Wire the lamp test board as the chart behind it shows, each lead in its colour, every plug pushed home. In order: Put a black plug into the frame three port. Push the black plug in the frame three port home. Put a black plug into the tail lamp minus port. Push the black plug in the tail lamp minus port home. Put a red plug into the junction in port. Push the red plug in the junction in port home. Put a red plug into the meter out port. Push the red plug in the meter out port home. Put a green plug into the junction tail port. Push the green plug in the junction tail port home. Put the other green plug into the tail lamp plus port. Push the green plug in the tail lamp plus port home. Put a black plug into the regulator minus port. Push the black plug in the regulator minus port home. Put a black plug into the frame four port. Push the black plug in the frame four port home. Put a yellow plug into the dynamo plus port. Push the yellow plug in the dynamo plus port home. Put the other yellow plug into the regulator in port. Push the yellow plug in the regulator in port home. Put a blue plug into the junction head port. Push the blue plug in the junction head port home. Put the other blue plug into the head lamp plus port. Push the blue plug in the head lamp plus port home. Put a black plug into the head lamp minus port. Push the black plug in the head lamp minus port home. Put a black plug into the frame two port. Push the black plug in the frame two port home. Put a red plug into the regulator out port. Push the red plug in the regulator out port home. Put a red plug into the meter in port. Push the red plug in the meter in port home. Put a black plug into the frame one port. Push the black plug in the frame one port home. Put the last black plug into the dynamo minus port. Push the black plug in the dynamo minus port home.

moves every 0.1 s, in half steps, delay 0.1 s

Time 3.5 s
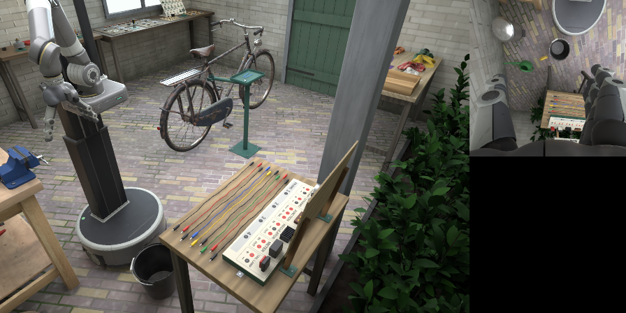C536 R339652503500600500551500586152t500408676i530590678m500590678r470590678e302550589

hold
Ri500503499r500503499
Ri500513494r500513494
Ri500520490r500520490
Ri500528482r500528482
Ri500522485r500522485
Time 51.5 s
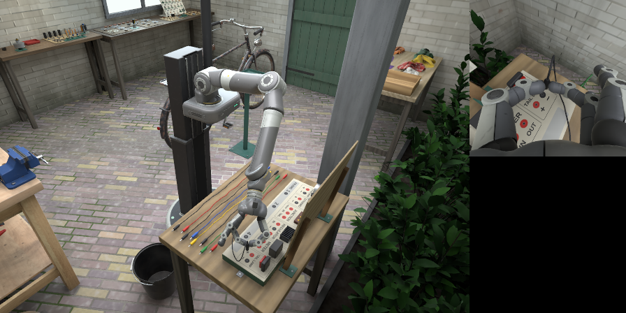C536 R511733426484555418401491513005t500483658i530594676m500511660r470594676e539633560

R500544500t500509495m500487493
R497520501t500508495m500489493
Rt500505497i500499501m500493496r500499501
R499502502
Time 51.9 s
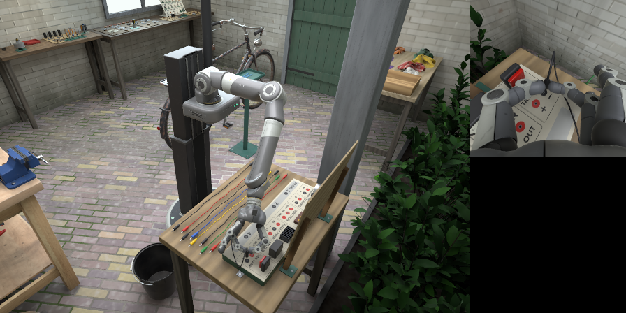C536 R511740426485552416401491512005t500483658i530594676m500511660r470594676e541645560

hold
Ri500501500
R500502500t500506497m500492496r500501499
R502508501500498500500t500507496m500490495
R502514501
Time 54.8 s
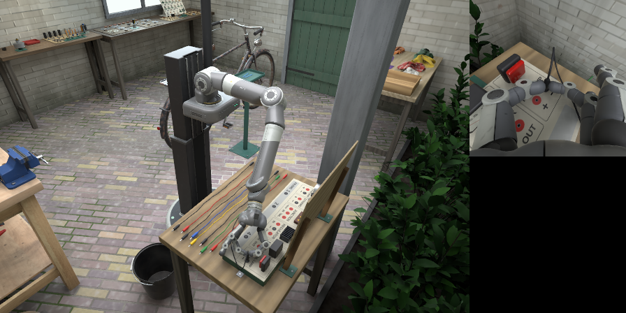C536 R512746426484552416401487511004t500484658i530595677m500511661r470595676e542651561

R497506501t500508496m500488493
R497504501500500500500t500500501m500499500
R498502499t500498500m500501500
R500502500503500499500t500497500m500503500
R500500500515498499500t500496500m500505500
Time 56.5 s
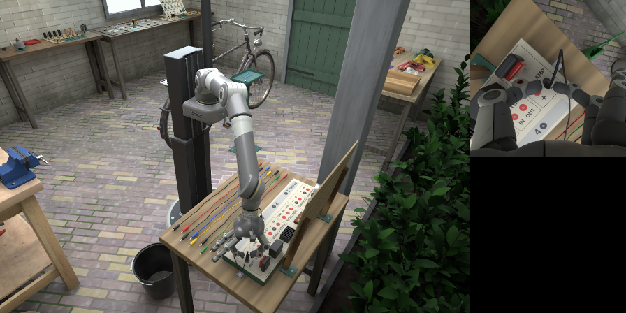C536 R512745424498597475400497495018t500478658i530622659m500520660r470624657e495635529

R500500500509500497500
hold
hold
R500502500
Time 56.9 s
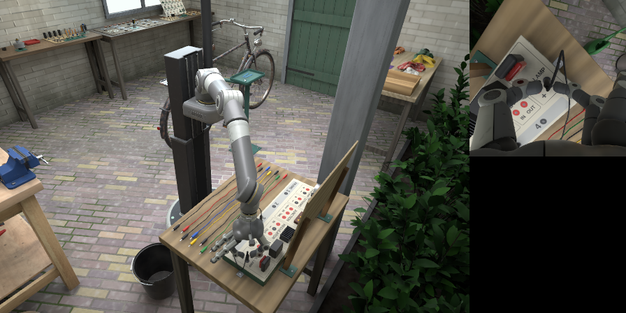C536 R512745424500598479400499495018t500478658i530625657m500520660r470624657e493638528

hold
Rt500504500m500495500
Rt500505500
Rm500495500
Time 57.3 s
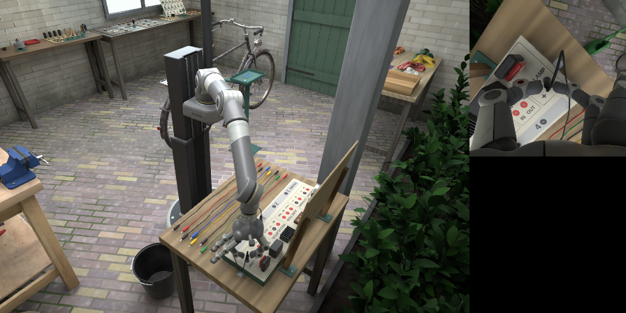C536 R512745424500598479400499495012t500481658i530625657m500517660r470624657e493638528

Rt500504500m500495500
Rt500498500m500495500
Rt500502498i500499501m500494496r500499501
Rt500510493i500495504m500482488r500494505
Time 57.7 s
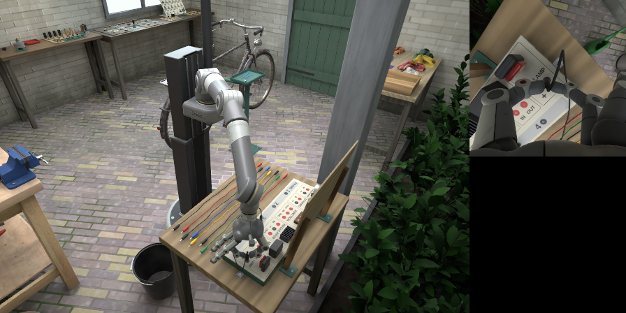C536 R512745424500598479400499495008t500481658i530625657m500513661r470624657e493638528

Rt500518488i500493506m500474480r500493506
Rt500519488i500493506m500473480r500492506
Rt500520488i500492506m500471479r500492506
R500500500i500492506r500492506
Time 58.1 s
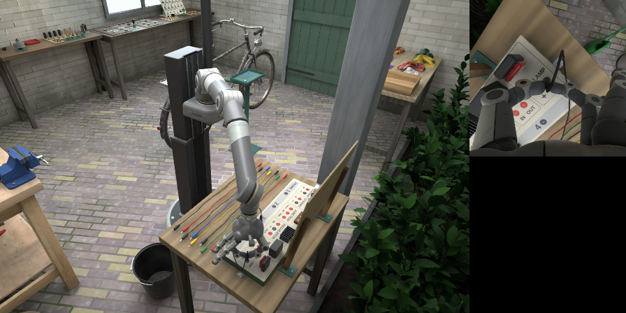C536 R512745424500598479400499495005t500484657i530617664m500512659r470616664e493638528

R500504500i500492506r500492505
R500510500i500492505m500470478r500492505
R499516502i500492505r500492505
R499524502502500501500i500494504r500492505
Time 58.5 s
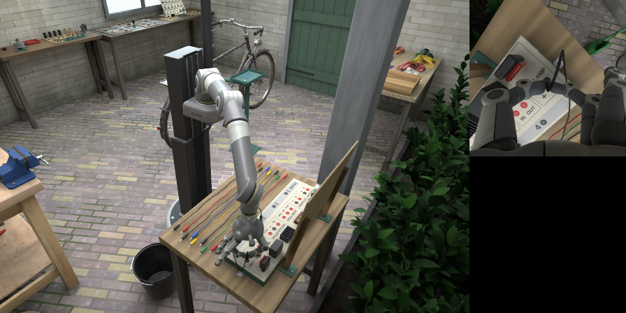C536 R512746424500598478400499495005t500484657i530607671m500513659r470606670e493639528

R499530502i500493504r500492505
R499534504i500495503r500492504
R499530504i500498501
R499524504i500498501
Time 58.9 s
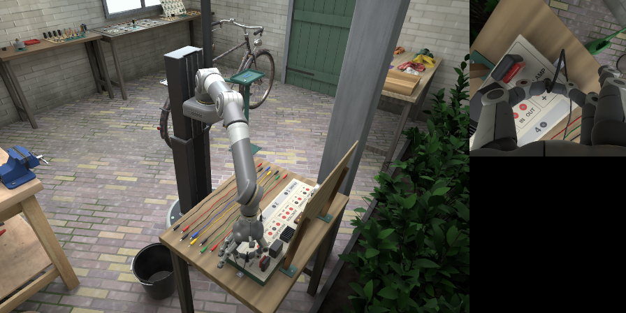C536 R512747424500598478400499495005t500484656i530601674m500513659r470597675e493641527

Rr500497501
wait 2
R499520502500500500500t500510495m500483491r500499500
R499516502t500501500i500501500m500499500r500501500
R500508500t500498500m500501500
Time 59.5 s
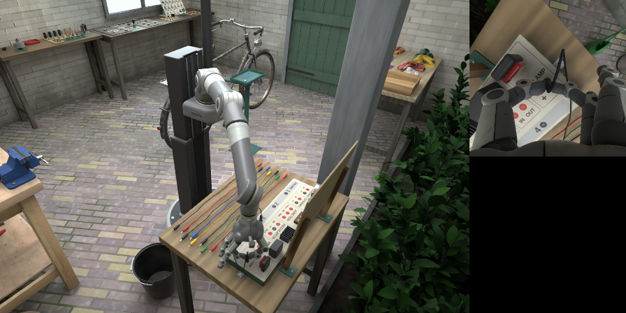C536 R512747424500597478400499494005t500484656i530600675m500513659r470596676e493640527

R499498502t500497500m500502500
R499482515t500496500i500499500m500503500e494462504
R499462529t500495500i500506496m500505500r500507496e498432512
R498440527500504500500t500496501i500511493r500517490
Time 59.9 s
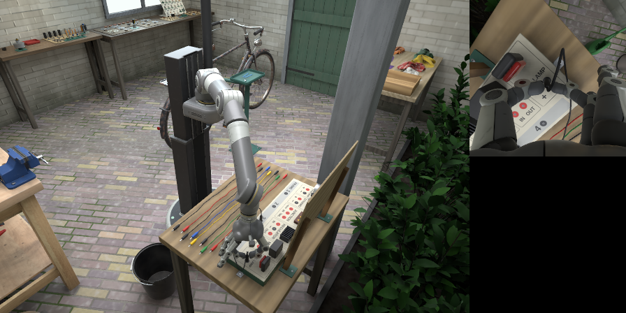C536 R512746425500598479400499495010t500482656i530600675m500515659r470597676e493636528

R496430520503512499500i500514491m500503501r500518489
R486424512506522500500i500514490r500518488
R471424512508532501500t500497501i500512491m500504501r500513490
R462452515509540499500i500510491m500503500r500509493
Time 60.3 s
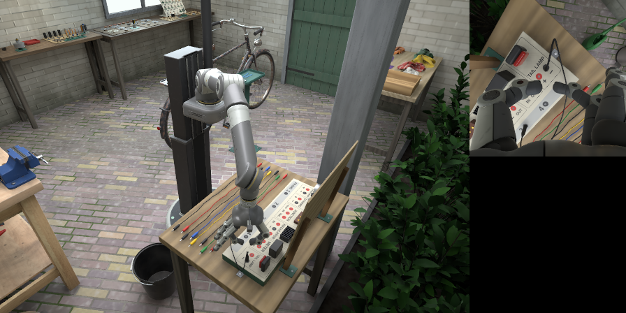C536 R510729430498598480400499507018t500478657i530616665m500520660r470617663e494619533

R453486516511544497500i500507494r500505496
R444510518513548498500r500503498
R439518518511548499500i500505496
R441524521511546499500
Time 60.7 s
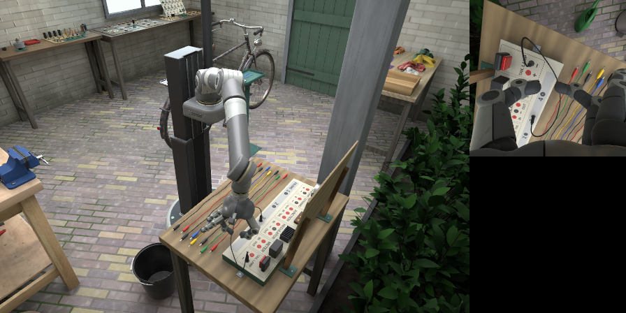C536 R498727434494599490409499541023t500476658i530622660m500522660r470624657e492620532

R443530521511546499500i500502498r500501499
R446542518509544499500r500502498
R451552516509540499500
R460560514509538499500
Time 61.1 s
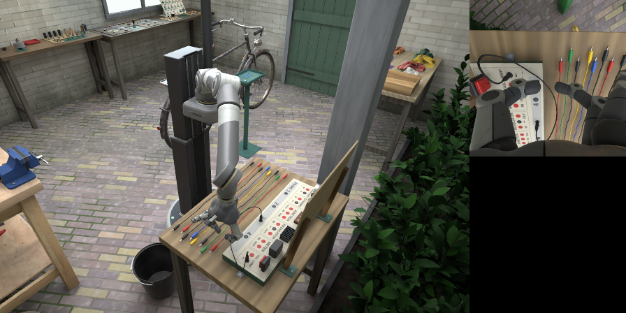C536 R486734439494600499428496569024t500475658i530625657m500522660r470623659e488626529

R465566512509536499500
R470564509507532498500
R477554507504526499500r500503497
R486532506502516501500
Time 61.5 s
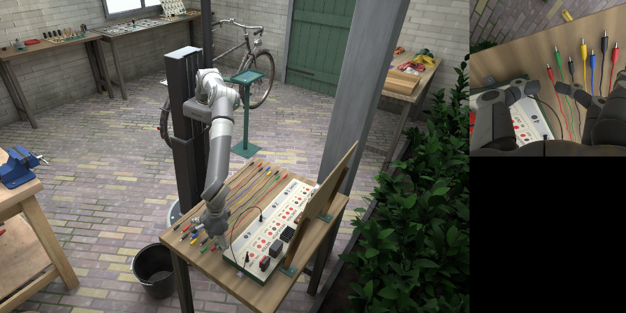C536 R479748441496600507448492585024t500475658i530625657m500522660r470623659e485637525

R495514503
hold
R500502500500500500500
R502500501
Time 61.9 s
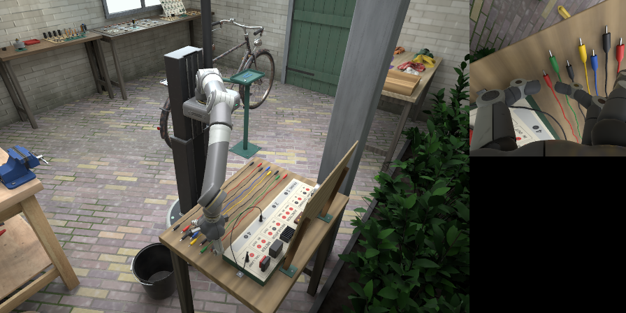C536 R478751442496600507452491588024t500475658i530625657m500522660r470622659e484639525

hold
R500502500
R500518500
R502534501503502499500
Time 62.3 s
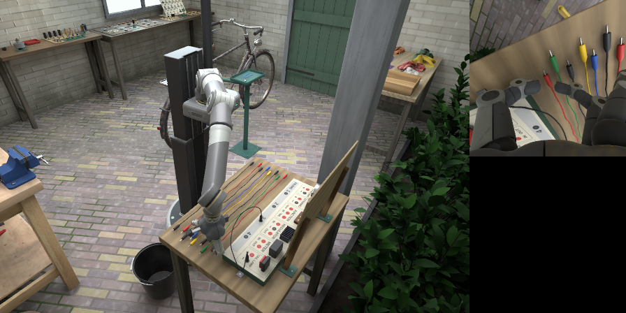C536 R478752442496600507453491588024t500475658i530625657m500522660r470622659e484640525

R502538501
R500532500t500504500m500496500r500502498
R500518500t500505500m500495500
Rm500495500
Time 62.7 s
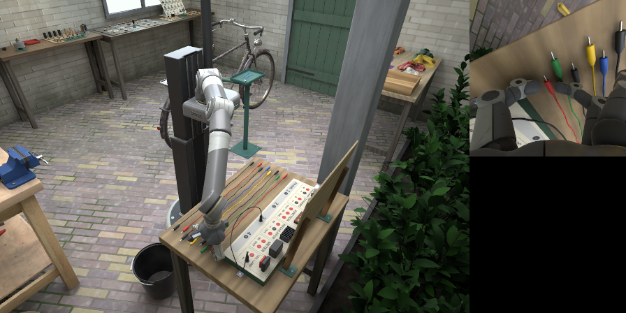C536 R478760442496600509453490588021t500477658i530625657m500521660r470622659e483646524

Rt500504500m500495500
Rm500495500
Rt500503500m500495500
Rt500499500m500499500
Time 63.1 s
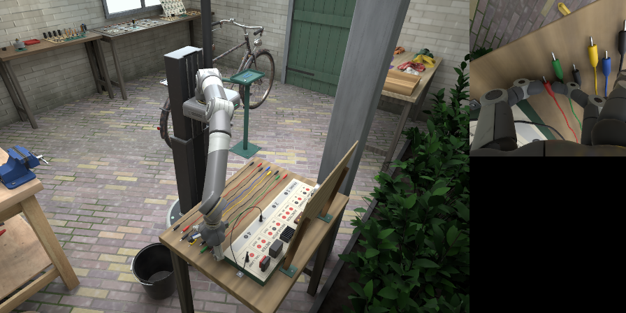C536 R478760442496600508453491588011t500481658i530625657m500516660r470621660e483646524

Rt500502499i500498502m500496498r500502498
R498500499497498501500t500503498i500494505m500494497r500499500
R498492499496490507500i500493506r500498502
R496486494492484512500r500498501e519472506
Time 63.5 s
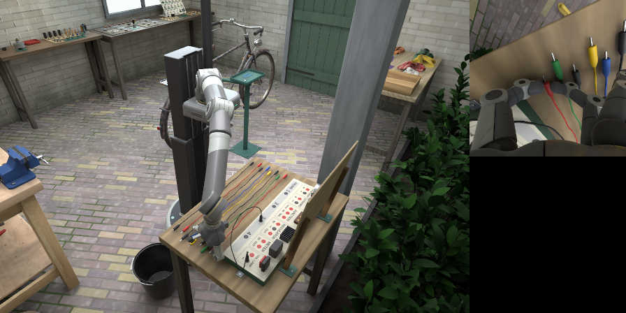C536 R478760442496600508453491588009t500481657i530623659m500514660r470620661e483645524

R488486484491480516500t500503499i500494504m500496498r500499500
R480492472491480516500i500494504m500496498r500499500
R473506466492484512500t500504499i500493505m500495498r500501500
R473514466493490508500t500503499m500496498r500502499
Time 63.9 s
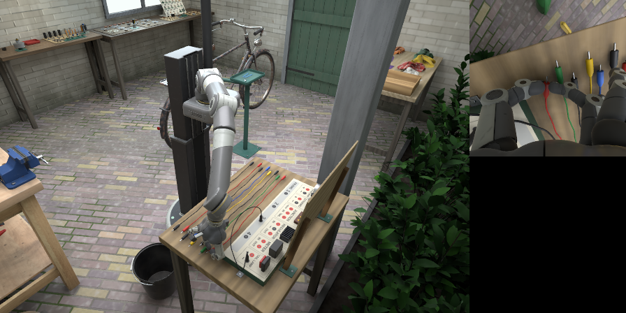C536 R474757437484599499441491580005t500483657i530614665m500511659r470611668e486644525

R483510480t500501499i500501500m500498499r500502499
R494502494t500499500i500504497m500501500r500502499
Rt500497500m500502500r500499501
Rt500496500m500504500
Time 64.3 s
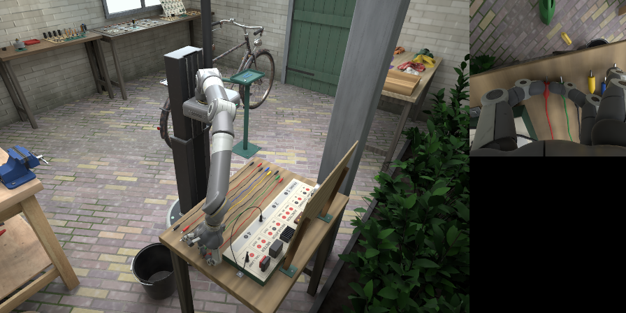C536 R471759433481598497439491578006t500482657i530614666m500512659r470614666e485647525

Rt500495500m500505500r500501499
Ri500505496m500509501r500505496
R500502500i500507495m500510502r500509493
Ri500507494m500509502r500508493
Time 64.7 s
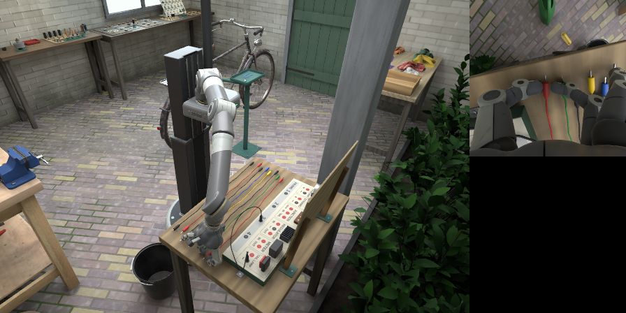C536 R471759433481598496439491579016t500478657i530617663m500517658r470616664e485647525

Rt500499501i500505496m500507502r500506495
Ri500502498m500505502r500504496
Ri500505496
Ri500503497m500502502
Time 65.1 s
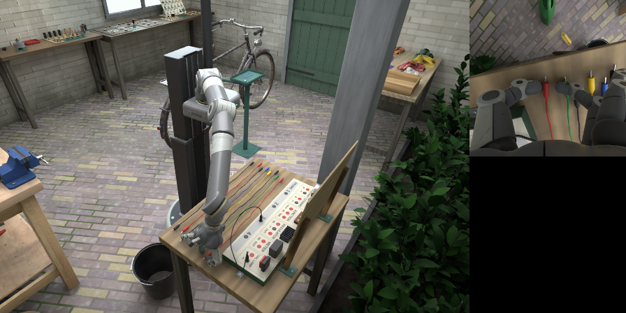C536 R471759433481598496439491578023t500477658i530622660m500524659r470621660e485647525

Rm500501502r500505496
R500498500r500503497
R499484502m500500502r500504496
R501468503499500504500t500499500m500501501r500501499
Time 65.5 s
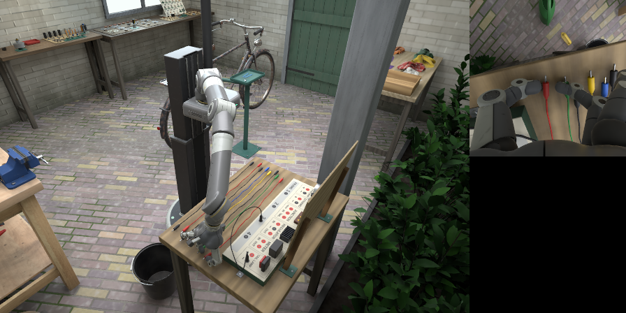C536 R471758433481598497439491579024t500477658i530624657m500524661r470623658e486646525

R507466504495500515500m500499500r500501499
R510474508491500529500m500499499
R513480506488502538500m500498499
R512482508486502542500
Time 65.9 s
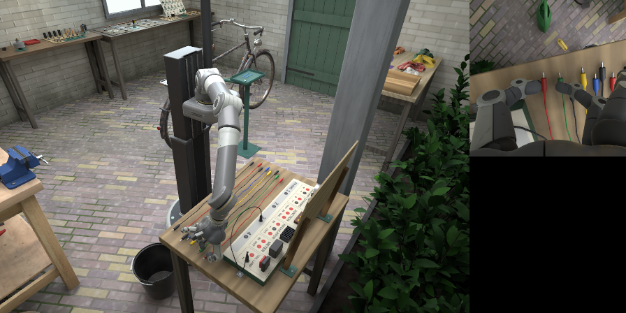C536 R472752434467594492440486579024t500476658i530625657m500524661r470624657e498642529

R510490508488502538500m500499499
R508498502490502530500
R504504501494502519500
R502502501
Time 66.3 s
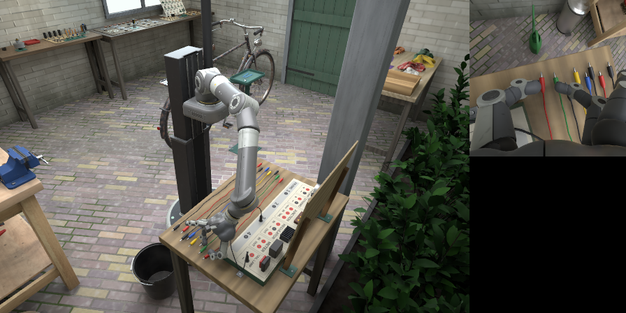C536 R473750435445582485446479581023t500476658i530625657m500522660r470624657e510648534

hold
R499500502499500502500
R500500500
hold
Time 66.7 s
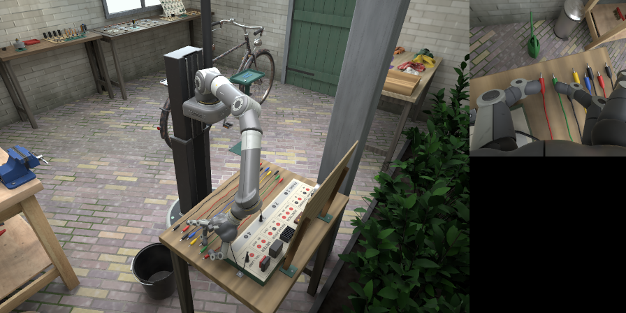C536 R473750435444581485447478582023t500476658i530625657m500522660r470624657e510649534

hold
R504520499497500497500m500499500
R511538499495500496500
R508542501496502499500
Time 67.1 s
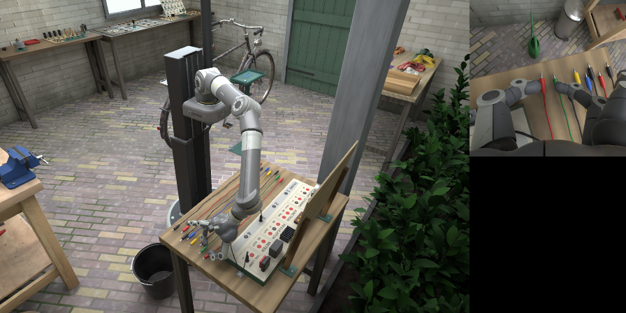C536 R474753435444582484447480582023t500476658i530625657m500522660r470625657e510651534

R504534499
R500520500
hold
R499504502t500504500m500495500
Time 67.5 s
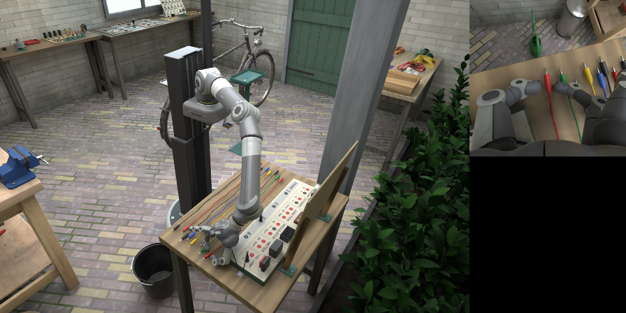C536 R475758435444581483447481583022t500476657i530625657m500521660r470625657e510655534

hold
Rm500495500
Rt500503501m500495500
Rt500503501m500495500
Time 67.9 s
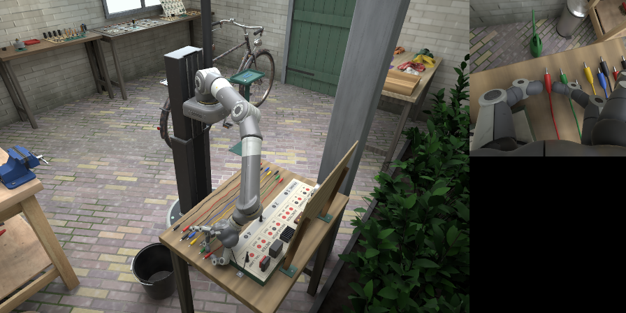C536 R475759435445581483447482583013t500480657i530625657m500516660r470625657e510655534

Rt500503501m500495500
Rt500504500m500495500
Rt500504500m500495500
Rt500499500m500499500
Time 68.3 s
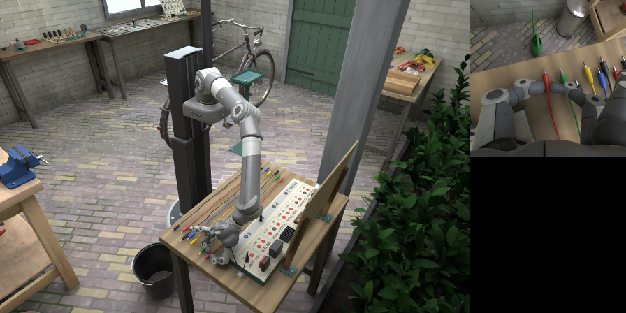C536 R475759435445581483447482583006t500483658i530625657m500512660r470625657e510655534

Rt500502498i500497503m500494496r500497502
Rt500506496i500493506m500489493r500493506
Rt500509495i500493506m500485491r500493506
R499496502i500492506r500492506
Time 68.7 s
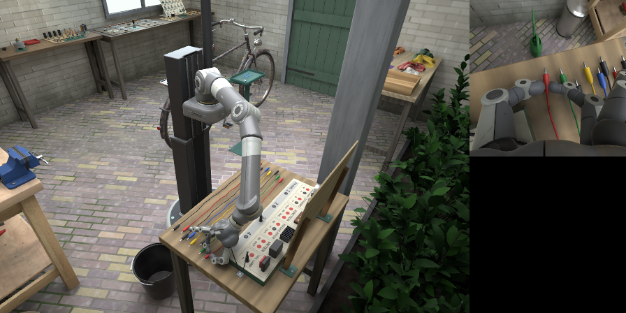C536 R475759435445581483447482583005t500483658i530622659m500511660r470622659e510655534

R499486502t500510495i500492506m500484491r500492506
R506474506t500509495i500492506m500487492r500492506
R515464513t500506497i500492505m500491495r500492505
R521462519t500505497i500492505m500493496r500492505
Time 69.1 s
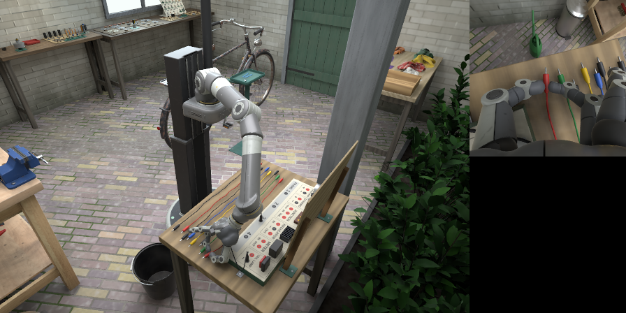C536 R475756436445582483447481583005t500483658i530613667m500511660r470612666e511652534

R522462522500500500500i500492505r500492505
R520472517i500492505r500492505
R510484509i500492504r500492504
R503496503
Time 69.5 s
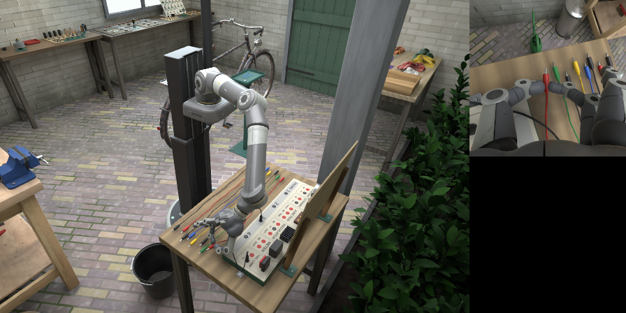C536 R480748440445582482447482583005t500483658i530603673m500511660r470603672e517643538

R500500500r500496502
Ri500497501r500496502
hold
hold
R508466507508500490500e479454493
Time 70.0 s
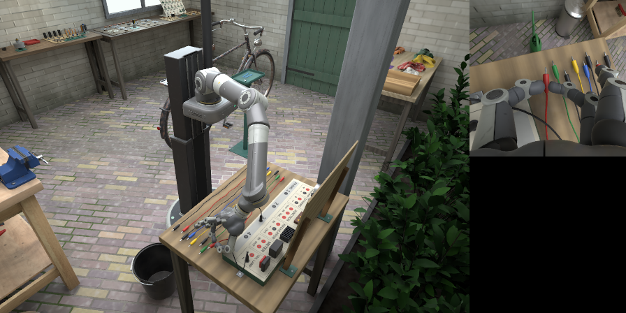C536 R480748440445582483447482583005t500483658i530596676m500511660r470595676e517643538

R521432513514502477500e463418490
R537410522519504466500i500499500m500492495e456406494
R552414534526506460500t500506497m500491495
R574436543529506457500t500507496m500489494
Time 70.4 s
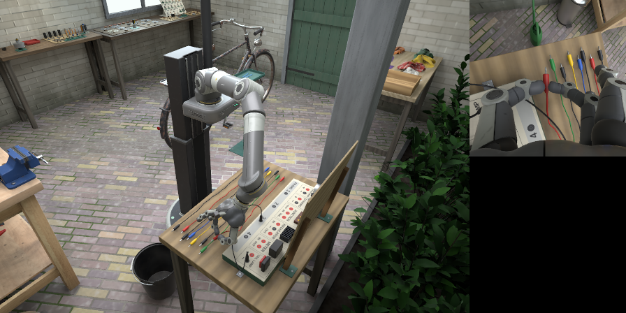C536 R487734444461592493445482582005t500483658i530595676m500511660r470594677e508624537

R590462552529504455500t500508496m500488493
R600480560529504455500t500509495m500486492
R604488561529506457500t500510494m500485491
R606492562529504457500
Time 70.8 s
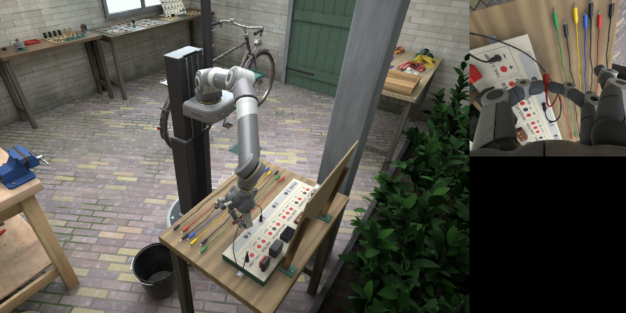C536 R504726455488599511442484580005t500483658i530594676m500511660r470594677e503618537

R606494564529504455500
R604494563529506455500
R606494564529504455500
R606496564529504455500
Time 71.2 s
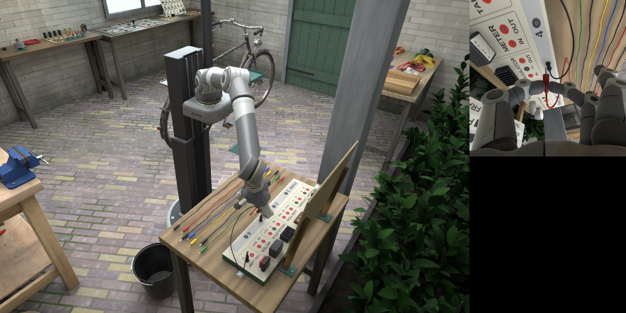C536 R530724471523591534440486579005t500483658i530594676m500511660r470594677e497619534

R604498563529504455500
R592508555528506459500e476540477
R578524546525506462500e476552476
R553544532518504470500
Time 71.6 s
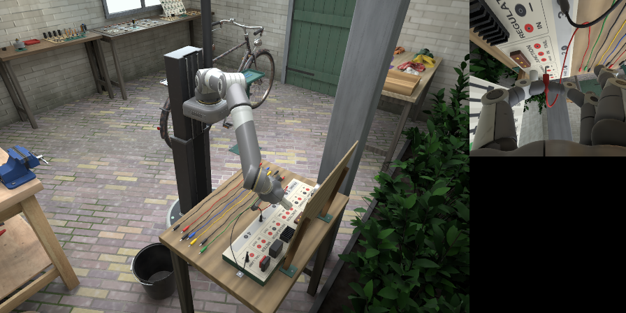C536 R552725484550571549439488578005t500483658i530594676m500511660r470594677e494627530

R532560519510502482500
R517568512506502489500
R505562504504502495500t500509495m500487492
R500540500m500486491
